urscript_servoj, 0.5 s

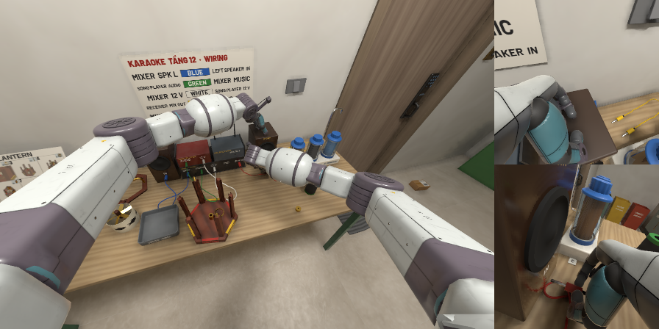R joints 67 23 -81 78 26 -96 138, 774 -127 37, 25 6 -97, 24 -97 0, 1, tips 25 42 133, 28 69 136, 9 56 79. L joints 87 16 -88 64 61 -49 82, 899 -98 230, -1 -51 -86, -96 -23 16, 13, tips 24 -34 133, 27 -80 133, 9 -54 93. Torso joints 561. Base. Head 0 45. Camera 116 0 744, 71 0 -70, 0 -100 0
servoj([1.1683, 0.4060, -1.4200, 1.3594, 0.4554, -1.6717, 2.4009]) # right
rq_move(253) # right
set_thumb([0.025, 0.042, 0.133]) # right
set_index([0.028, 0.069, 0.136]) # right
set_middle([0.009, 0.056, 0.079]) # right
servoj([1.5125, 0.2832, -1.5273, 1.1241, 1.0684, -0.8606, 1.4352]) # left
rq_move(227) # left
set_thumb([0.024, -0.034, 0.133]) # left
set_index([0.027, -0.080, 0.133]) # left
set_middle([0.009, -0.054, 0.093]) # left
set_torso([0.561])
set_base([0.000, 0.000, 0.0000])
set_head([-0.0014, 0.7845])

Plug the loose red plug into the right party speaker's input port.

servoj([1.1907, 0.3857, -1.4110, 1.3163, 0.4595, -1.6611, 2.3812]) # right
rq_move(255) # right
set_thumb([0.027, 0.049, 0.130]) # right
set_index([0.029, 0.062, 0.132]) # right
servoj([1.5094, 0.2763, -1.5241, 1.1069, 1.0956, -0.8681, 1.4157]) # left
rq_move(219) # left
set_thumb([0.024, -0.033, 0.133]) # left
set_index([0.024, -0.087, 0.139]) # left
set_torso([0.559])
set_head([-0.0025, 0.7844])
